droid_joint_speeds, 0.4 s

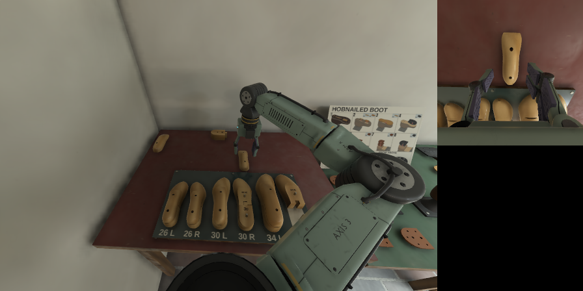R joints 61 101 -81 99 102 -98 -142, 720 -92 911, -1 0 -100, 2 -100 0, 65. Torso joints 613. Base. Camera 240 3 1351, 76 3 -65, 4 -100 0

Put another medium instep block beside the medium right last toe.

[0.01, -0.03, -0.02, 0.01, -0.03, 0.02, 0.00, 0.55, 0.000, 0.000, 0.000, 0.000]
